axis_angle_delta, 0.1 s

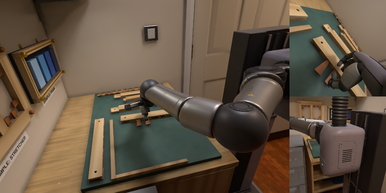R -134 -501 45, -1 0 -100, -100 -2 1, 12, tips 14 22 91, 14 57 92, 6 37 62, -8 34 55. Base. Camera 435 -588 449, -87 15 -46, 21 97 -8

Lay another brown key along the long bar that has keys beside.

position: 0.0 0.0 2.1; gripper: 1.2; thumb: 0.0 0.0 0.0; index: 0.0 0.0 0.0; middle: 0.0 0.0 0.0; ring: 0.0 0.0 0.0
